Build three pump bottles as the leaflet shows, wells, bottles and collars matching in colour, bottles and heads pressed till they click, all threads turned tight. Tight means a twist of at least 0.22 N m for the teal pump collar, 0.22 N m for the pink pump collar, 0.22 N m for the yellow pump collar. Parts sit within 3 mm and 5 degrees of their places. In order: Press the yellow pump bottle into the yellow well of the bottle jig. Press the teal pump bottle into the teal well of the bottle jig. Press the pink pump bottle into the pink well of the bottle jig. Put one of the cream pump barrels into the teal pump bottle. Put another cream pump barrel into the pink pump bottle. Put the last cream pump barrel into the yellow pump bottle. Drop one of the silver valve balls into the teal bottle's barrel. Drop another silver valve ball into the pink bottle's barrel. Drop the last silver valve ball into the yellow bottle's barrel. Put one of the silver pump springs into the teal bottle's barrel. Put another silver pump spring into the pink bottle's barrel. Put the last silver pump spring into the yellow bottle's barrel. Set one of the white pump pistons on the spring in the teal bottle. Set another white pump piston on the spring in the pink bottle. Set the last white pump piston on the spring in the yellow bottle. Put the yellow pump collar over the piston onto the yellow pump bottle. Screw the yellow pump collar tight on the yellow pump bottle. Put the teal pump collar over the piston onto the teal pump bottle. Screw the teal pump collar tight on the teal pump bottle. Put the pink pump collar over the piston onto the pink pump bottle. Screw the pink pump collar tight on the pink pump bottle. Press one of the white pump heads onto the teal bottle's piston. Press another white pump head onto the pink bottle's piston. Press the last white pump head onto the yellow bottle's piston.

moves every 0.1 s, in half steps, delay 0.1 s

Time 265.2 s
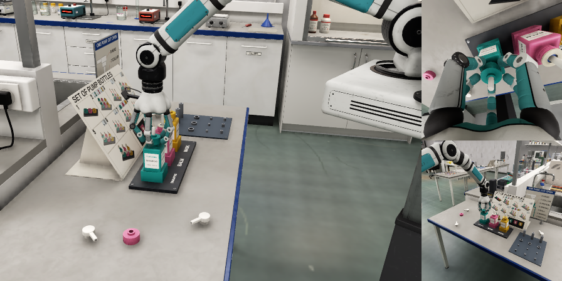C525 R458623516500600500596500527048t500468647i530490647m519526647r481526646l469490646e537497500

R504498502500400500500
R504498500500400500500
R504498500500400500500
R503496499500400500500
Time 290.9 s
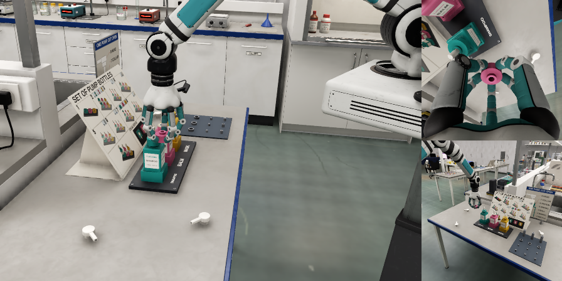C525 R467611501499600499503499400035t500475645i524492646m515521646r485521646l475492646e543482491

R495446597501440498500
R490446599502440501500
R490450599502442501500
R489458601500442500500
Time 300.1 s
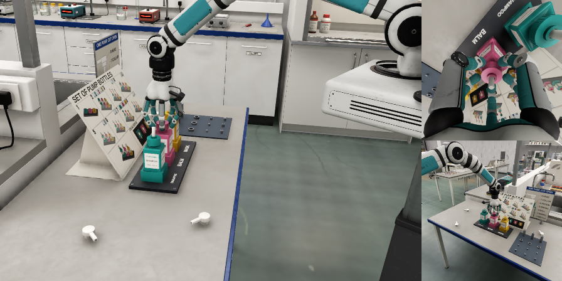C525 R461622543500600500401500514047t500469646i530490646m519526646r482525646l470490646e540500513

R504498500500400500500
R503496499500400500500
R503498499500400500500
R503498499500400500500
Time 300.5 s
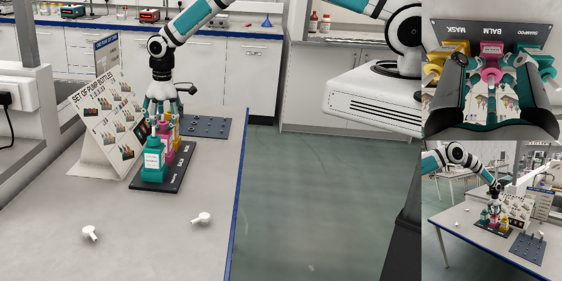C525 R461622543500600500414500449047t500469646i530490646m519526646r482525646l470490646e540500513

R502498501500400500500
R502498501500400500500
R504498500500406500500i499500500m499499500l501500500
R504498500500442500500t500504500i495501500m498497500r502497500l504501500
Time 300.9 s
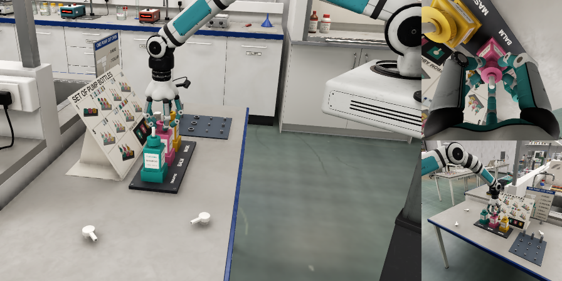C525 R461622543500600500483500401047t500469646i530490646m519526646r482525646l470490646e539501513

hold
R503498499499498502500i495501500m497497500l504502500
Rt500504500i495502500m497497500r502497500l504502500
Rt500499500m498497500l500501500
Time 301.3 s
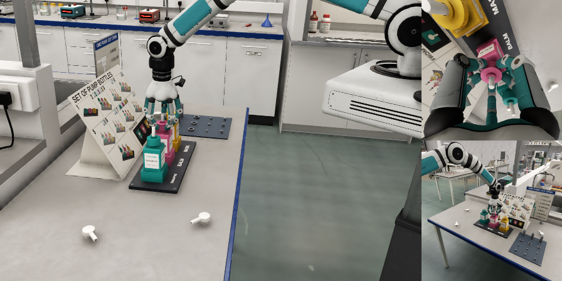C525 R461622543500600500500500400040t500472646i526491647m517523646r484523646l473491647e539500513

Ri500500499m498496501r502497501
Rt500504499i493502497m497495498r503496498l507502497
Rt500510497i487504494m493490494r507490495l514504494
Rt500510496i486505494r507490494l514505494
R504496502502506501500m493491494
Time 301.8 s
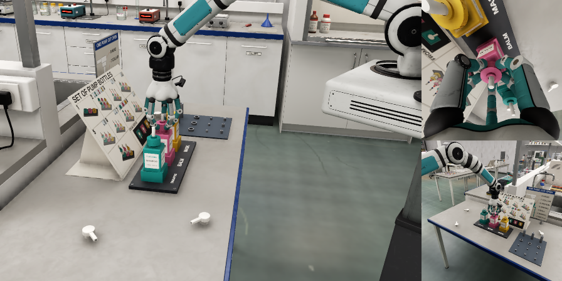C525 R461622543500600499500499400035t500473646i524492646m515520646r485521646l474492646e539500513

R504496502500542500500l513504494
R503498499500582500500i487505494m493490494l514503494
R503498499500598500500i486505493m492490494r507489494
R504496500500600500500t500510496i484506492m491488493r508488493l516504493
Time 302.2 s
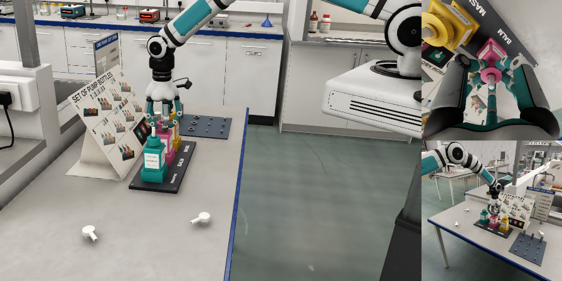C525 R461622543500600500459500409035t500474646i524492646m515520646r485521646l474492646e539500513

R504498502500600500500t500512495i482506491m490487492r509486492l518505491
R504498502500600500500
R504496500500600500500l518505491
R504496500500600500500r509486491
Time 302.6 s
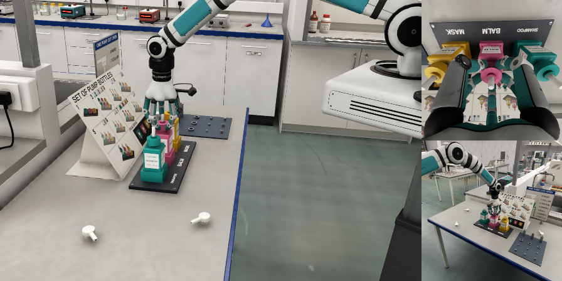C525 R461623543500600500407500463035t500474646i523493646m514520646r485521646l474493646e539500513

R504498500500602500500
R504498500499602502500
R504496500499600502500
R504496500500600500500
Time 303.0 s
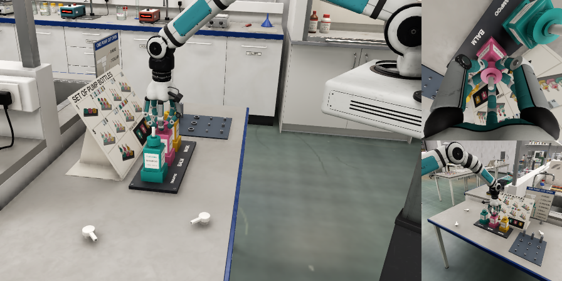C525 R461623543500600500408500539035t500475646i523493646m514520646r486522646l474493646e539500513

R504496500500600500500
R504496500500600500500
R506496501500600500500
R506496501500600500500i482507490r509485492
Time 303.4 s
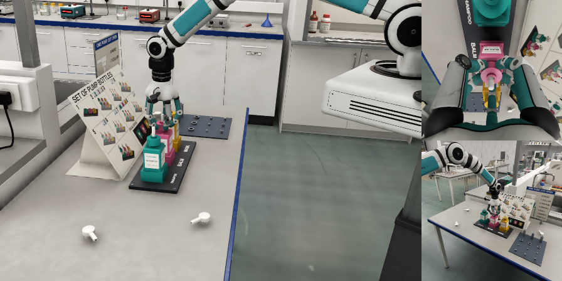C525 R461623543500600500461500592035t500475646i523493646m515520646r486522646l475493646e539500513

R504496500500602500500
R505496498500602500500
R505496498500600500500
R505498498500600500500
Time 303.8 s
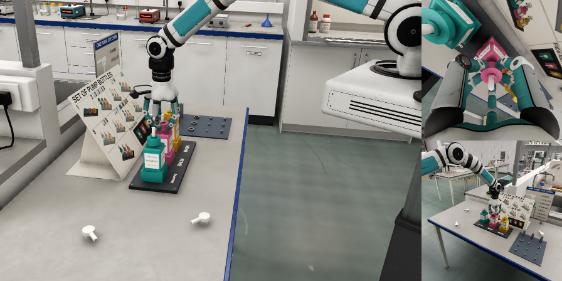C525 R461623543500600500527500596035t500475646i524493646m515520646r486522646l475493646e539501513

R505496498500600500500
R505496498500600500500
R505498498500600500500
R505498498500600500500
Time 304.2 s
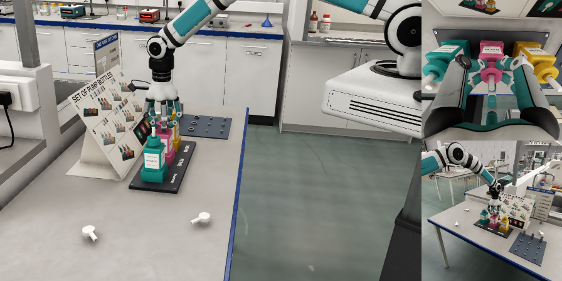C525 R461623543500600500586500550035t500474646i524493646m515520646r486521646l475493646e539501513

R505496498500600500500
R505496498500570500500t500512494r508486492l518505491
R504496497500528500500
R504496497500506500500
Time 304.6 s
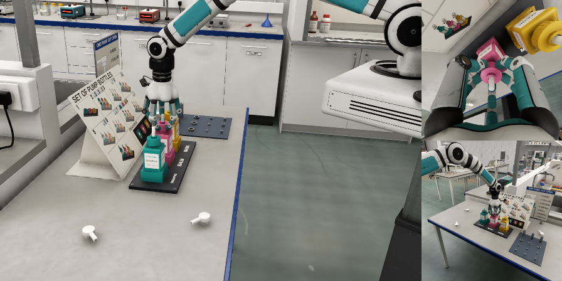C525 R461623543500600500599500483035t500474646i524493646m514520646r485521646l475493646e539501513

hold
Rt500511495i484507491m490489493r508488494l516505492
Rt500505498i492503496m496495497r504494497l508502497
Rt500499500i500499500m501500500r500499500l500500501
Rr499500500l499500500
Ri500500499m500501500r499501500
Rt500500499i500500499l499500499
Rt500499500i501500500m500502500r499502500l498499500
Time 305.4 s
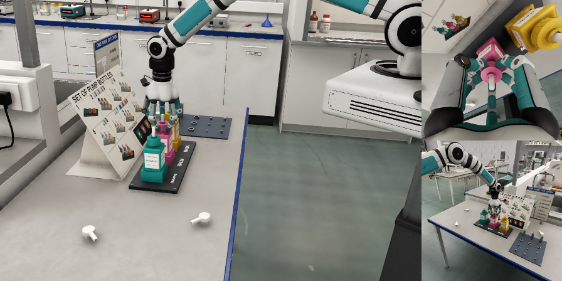C525 R461623543500600500598500482039t500472646i526492647m516522647r484523646l473492646e539500513

Rt500497500i503500500m502503500r498503500l497499500
Rt500497500r499502500
hold
Ri502499500r499500500
R504498502500470500500m501501500r499501500l500499500
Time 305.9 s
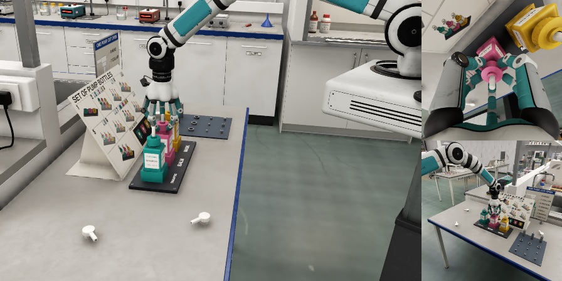C525 R461623543500600500598500482045t500469646i529492647m518525647r483525646l470491646e539500513

R504498502500428500500
R502498501500404500500r499501500
R503498499500400500500l499500500
R503498499500400500500l499500500
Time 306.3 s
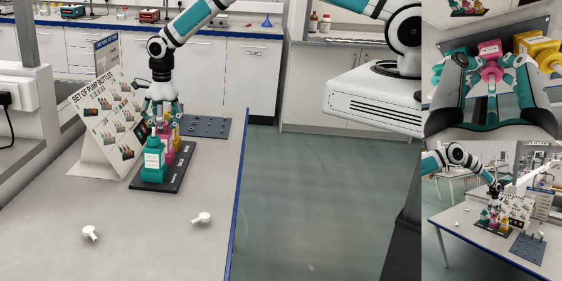C525 R461623543500600500593500537047t500469646i530491647m518525647r482526646l470490646e539501513

R504496500499400502500
R504496500499400502500
R504498502500400500500t500499500
R502498501500400500500
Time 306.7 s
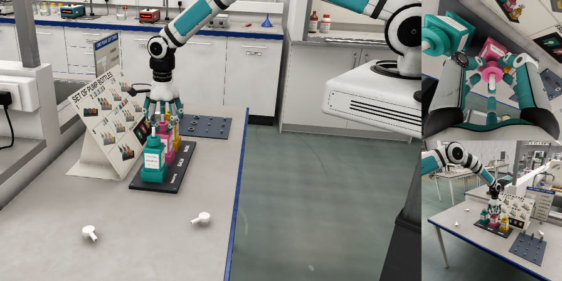C525 R462623543500600500541500591047t500469646i530491647m518525647r482526646l469490647e540500513

R503498499500400500500
R503496499500400500500
R503496499500400500500
R502498501500400500500
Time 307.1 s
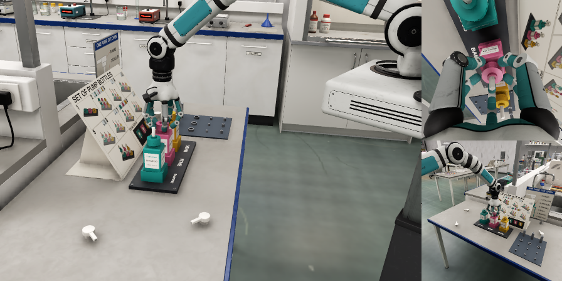C525 R461623543500600500475500597048t500468646i530491647m518525647r482526646l469490647e539500513

R504498502500400500500
R504498500500400500500
R503498499500400500500
R503498499500400500500
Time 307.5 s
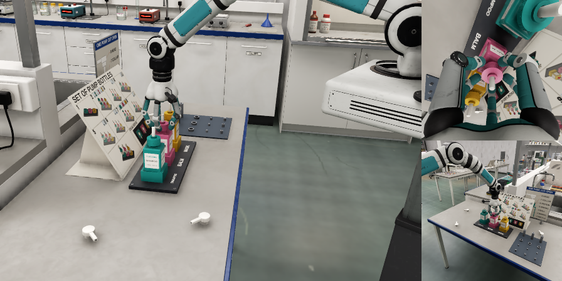C525 R462623543500600500410500543048t500468646i530491647m518525647r482526646l469490647e539501513

R503498499500400500500
R503496499500400500500
R502496501500400500500
R504498502500400500500
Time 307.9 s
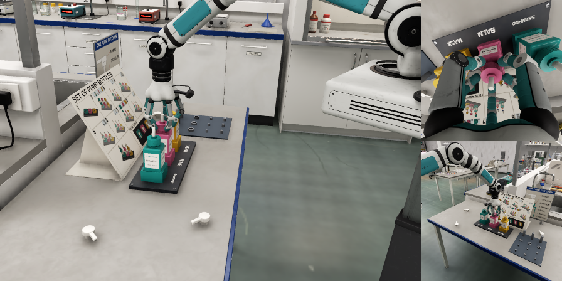C525 R461623543500600500403500477048t500468646i530491647m518526647r482526646l469490647e539501513

R504498500500400500500
R504498500499400502500
R503498499499400502500
R503498499502400501500
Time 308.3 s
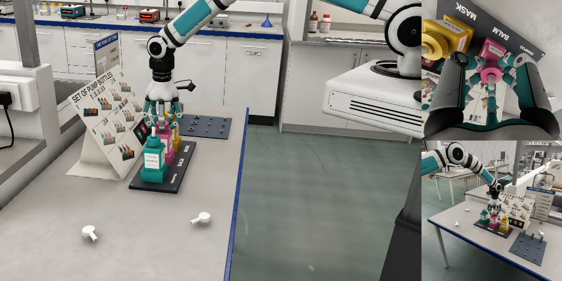C525 R462623543500600499454499411048t500468646i530491647m518526647r482526646l469490647e539501513

R503498499502418501500t500502500i497501500m498497500r501498500l503501500
R503496499500458500500t500506500i495501500m497496500r502497500l505501500
R504496502t500504500i495501500m497496500r502497500
Rt500504500i495501500m497496500r502497500l505501500
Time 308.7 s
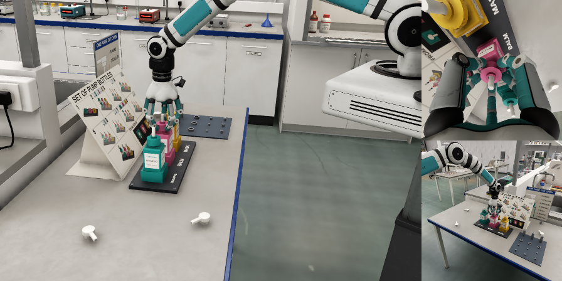C525 R461623543500600500501500400042t500471646i527491647m517523647r483524646l472491647e539500513

Rt500499500i496501500m497496500r502497500l505502500
Ri499500500m500499500r502496501l500500499
Rt500502499i496501498m498497498r501498499l504501498
Rt500508498i489504495m493491495r505492496l511503495
Rt500513495i483506491m489486491r509487491l518506491
Rt500513494i481506490m489484490r511486491l520506490
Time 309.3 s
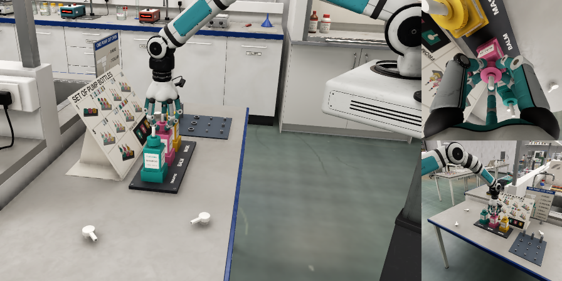C525 R461623543500600500500500400037t500473646i524492647m515521647r484521646l474492647e539501513

R503498499500520500500
R503498499500560500500
R503498499500590500500l518506491
R504498500500600500500r509486492
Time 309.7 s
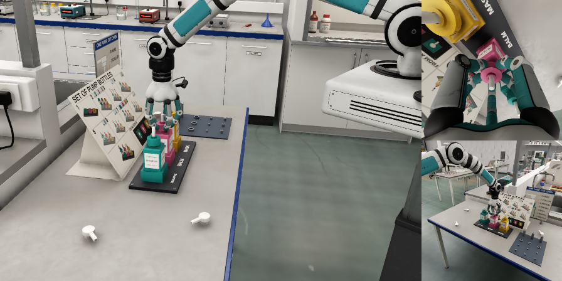C525 R461623543500600500479500402035t500474646i524492646m515520646r485521646l475492646e539501513

R504498500500600500500
R504498500500600500500
R504498500499600502500
R504498500499600502500
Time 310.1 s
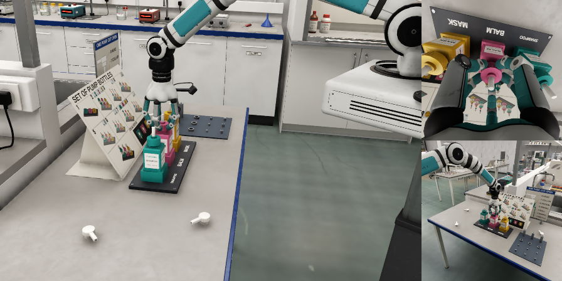C525 R461623543500600500417500444035t500474646i524492646m515520646r485521646l475493646e539501513

R504498500500600500500
R504498500500600500500
R504498500500602500500
R504498500500602500500i482506491m488485491l519504491
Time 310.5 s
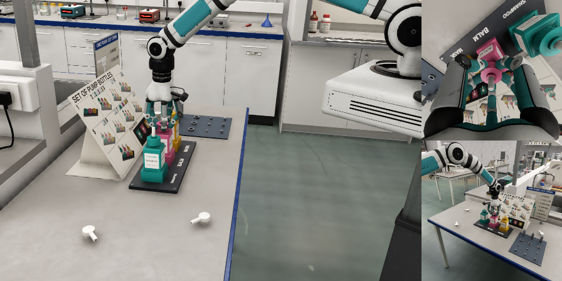C525 R461623543500600500402500518035t500474646i524492646m515520646r485521646l475493646e539501513

R504498500500600500500
R504498500500600500500
R504498500500600500500
R504498500500600500500
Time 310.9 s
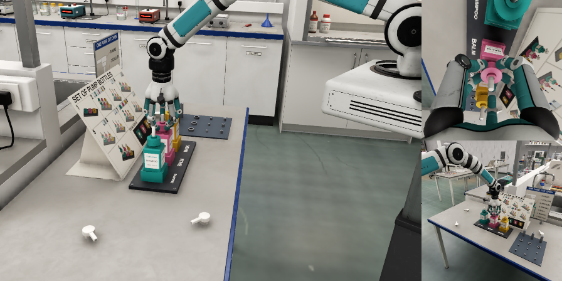C525 R461623543500600500442500582035t500474646i524493646m515520646r485521646l475492646e539501513

R504498500499600502500
R505498498499600502500
R505498498500600500500
R505498498498600499500
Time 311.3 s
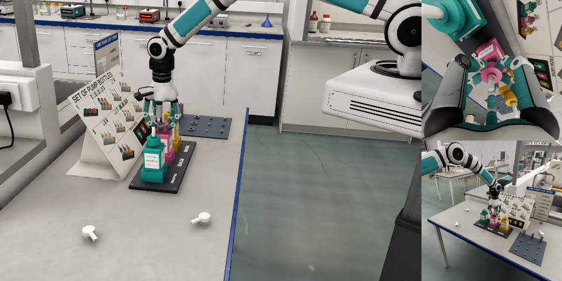C525 R461623543499600500516500599035t500474646i524493646m515520646r485521646l475492646e539501513

R505498498498600499500
R505498498500602500500
R505498498500602500500
R505498498500600500500
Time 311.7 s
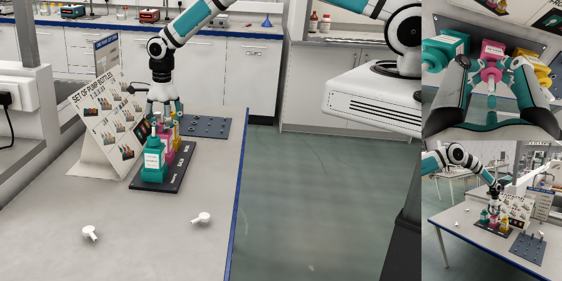C525 R461623543500600500580500560035t500474646i524493646m515520646r485521646l475492646e539501513

R504498497500600500500r508487493l518506491
R504498497500590500500
R504498497500552500500
R503498499500516500500
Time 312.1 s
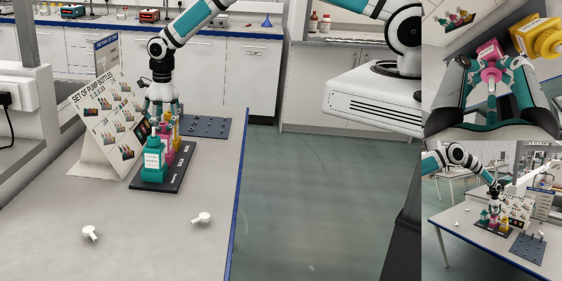C525 R461623543500600500600500497035t500474646i524493646m515520646r485521646l475492646e539501513

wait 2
Rt500508497i487504494m491489494r506491496l513504494
Rt500502499i496501499m497497499r502497499l504501499
Rt500499500i501500500m501500500r500501500l499500500
hold
Rm500500499r499500499
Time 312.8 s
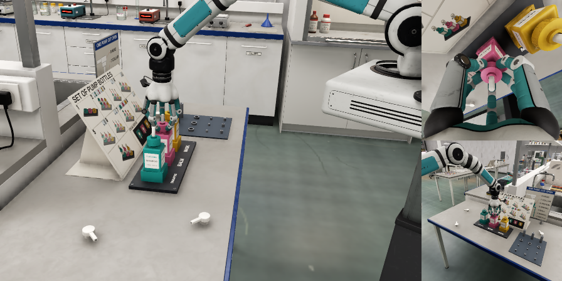C525 R461623543500600500598500483038t500472646i526492647m516521647r485522646l474492647e539501513

Rt500499500i500500499m500501500r499500500l499500500
Rt500497500i503499500m501503500r498503500l497499500
Rt500496500i503499500l496499500
Rt500498500r499502500l498499500
R504496500i502499500m502502500r499501500l498499500
R504496500500492500500r499501500
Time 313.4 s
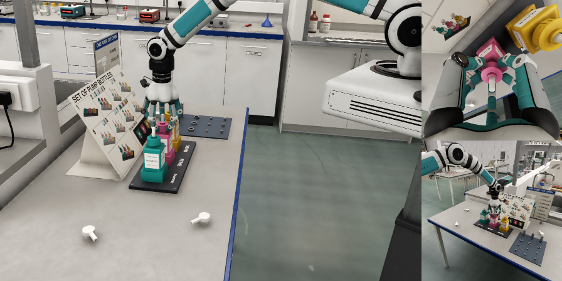C525 R461624543500600500598500483044t500469646i529491647m517524647r483525646l471491647e539501513

R502496501500454500500
R502498501500416500500t500499500
R503498499500402500500
R504498500500400500500
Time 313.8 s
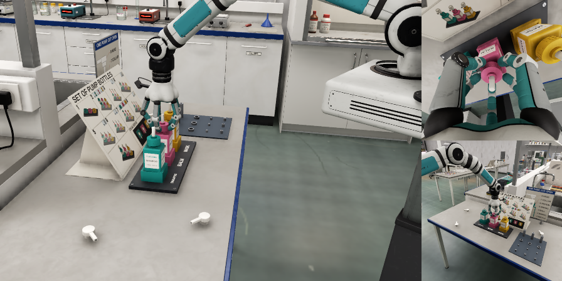C525 R461623543500600500600500507047t500469646i530490647m519525647r482526646l470490647e539501513

R504496500500400500500
R502496501500400500500
R502498501500400500500
R503498499500400500500
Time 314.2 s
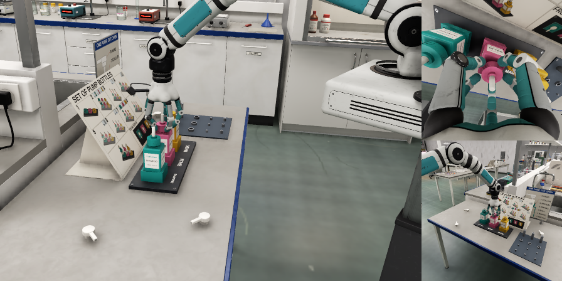C525 R461623543500600501559500581047t500468646i530490647m519525647r482526646l470490647e539501513

R504498500498400499500
R504498500498400499500
R502498501500400500500
R503498499499400502500
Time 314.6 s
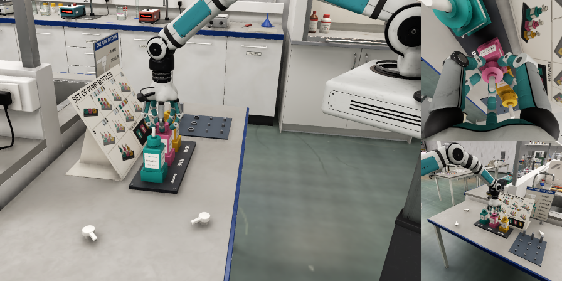C525 R462623543500600500496500600047t500468646i530490647m519525647r482526646l470490647e539501513

R503498499500400500500
R504496502500400500500
R503496499500400500500
R503498499500400500500
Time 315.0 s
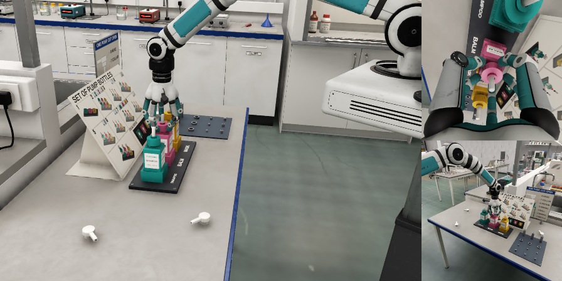C525 R461623543500600500421500561047t500468646i530490647m519525647r482526646l470490647e539501513

R503498499500400500500
R504498502500400500500
R504498502500400500500
R503498499500400500500
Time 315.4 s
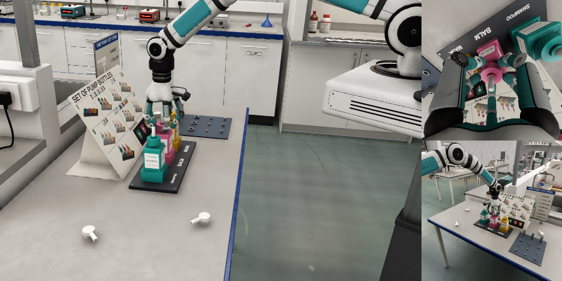C525 R461623543500600500401500489047t500468646i530490647m519525647r482526646l470490647e539501513

R503498499500400500500
R503496499500400500500
R504496500499400502500
R504498500499400502500
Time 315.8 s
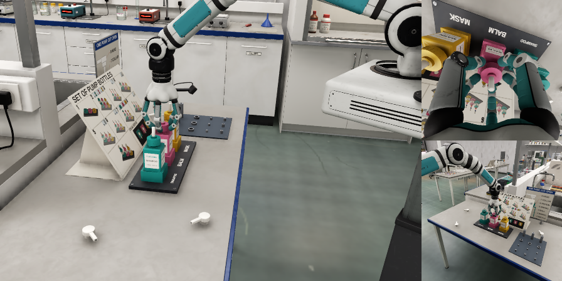C525 R461623543500600500430500429047t500468646i530490647m519525647r482526646l470490647e539501513

R502498501500402500500i498500500m499499500l501500500
R502498501502434501500t500504501i495501500m497496500r502497501l504501500
R503498499502474501500t500504500i495502500l505501500
Rt500505500i495502500m497495500r502496500l505502500
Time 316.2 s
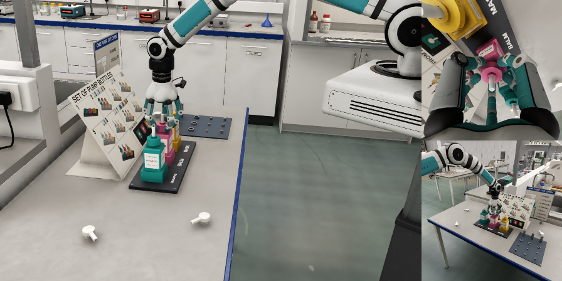C525 R461623543500600500498500400046t500469646i528491647m518524647r482525646l471490647e539501513

Rt500505500i495502500m497496500r503495500l505502500
Rt500505500i499500500l500501500
Rt500504498i493502497m496495497r504495497l507502497
Rt500508495i486504493m492489493r508489493l514504493
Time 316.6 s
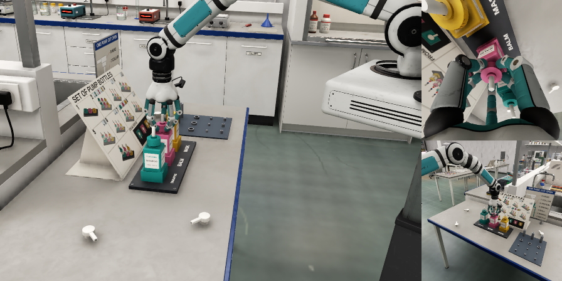C525 R461623543500600500500500400037t500473647i525492648m516521648r484522648l474491647e539501513

R503498499500504500500t500512493i481506489m488484489r511484490l520506490
R504496500500536500500i482506490m489485490r510485491l518506490
R504496502499574502500m489486491l518506491
R502496501499594502500
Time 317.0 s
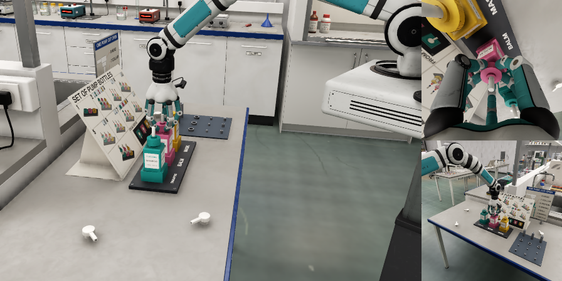C525 R461624543500600500489500401035t500474646i523492646m515519646r485521646l475491646e539501513

R504496500500600500500
R504496500500600500500
R504496502498600499500
R504496502498600499500
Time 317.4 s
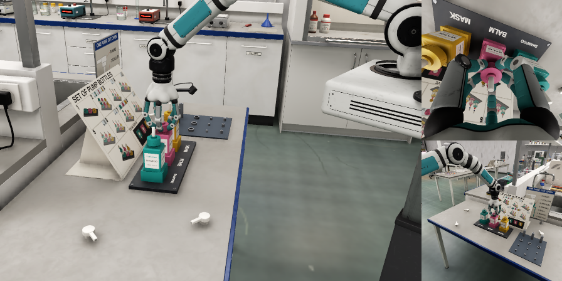C525 R461624543500600500424500435035t500474646i523492646m515520646r485521646l475492646e539501513

R504496500500600500500
R504496500500600500500
R504496500500600500500
R504496500500600500500
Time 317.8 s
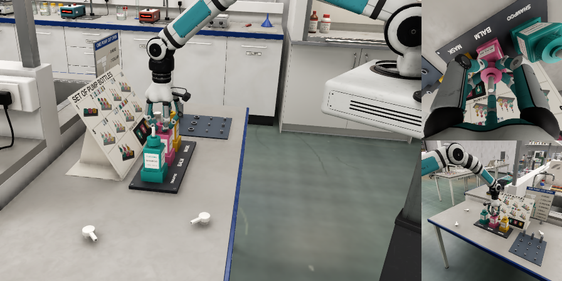C525 R461624543500600500400500506035t500474646i523492646m515520646r485521646l475492646e539501513

R504496500500600500500
R506496501500600500500
R506496501500600500500
R507496499500600500500
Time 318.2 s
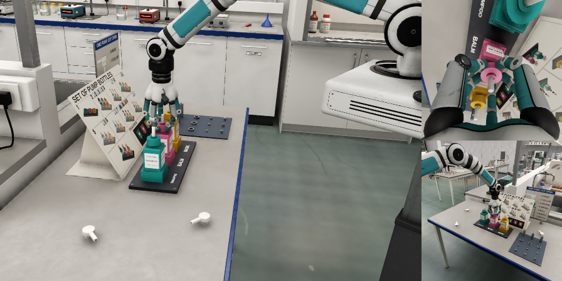C525 R461624543500600500432500574035t500474646i524492646m515520646r485521646l475492646e539501513

R505496498499600502500
R505496498499600502500
R505496498500600500500i483506491r508484491
R505496498500600500500
